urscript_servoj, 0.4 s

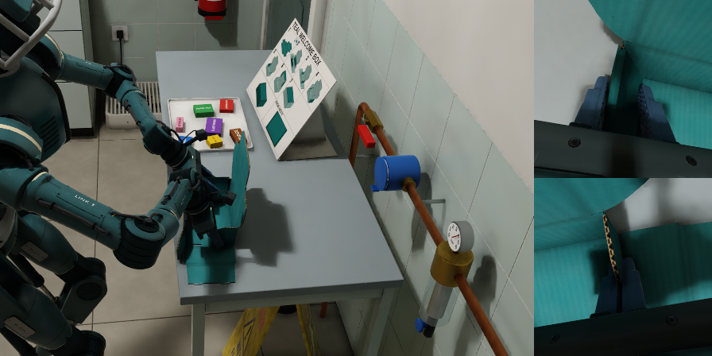R joints 73 30 -97 99 48 -71 80, 502 -95 798, 40 0 -92, -1 -100 0, 2. L joints 52 34 -80 110 14 -76 76, 511 96 826, 70 -4 -71, -5 -100 1, 34. Torso joints 372. Base. Camera 331 -1325 1948, 18 78 -60, 98 -17 7
servoj([1.2674, 0.5221, -1.7009, 1.7361, 0.8441, -1.2435, 1.3891]) # right
rq_move(250) # right
servoj([0.9157, 0.5986, -1.3918, 1.9256, 0.2507, -1.3201, 1.3351]) # left
rq_move(175) # left
set_torso([0.372])
set_base([0.000, 0.000, 0.0000])

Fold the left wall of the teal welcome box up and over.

servoj([1.2531, 0.5156, -1.7103, 1.7094, 0.8613, -1.2238, 1.3638]) # right
rq_move(255) # right
servoj([0.9161, 0.6109, -1.4194, 1.9039, 0.2446, -1.2830, 1.3530]) # left
rq_move(217) # left
set_torso([0.370])
set_base([0.000, 0.000, -0.0001])
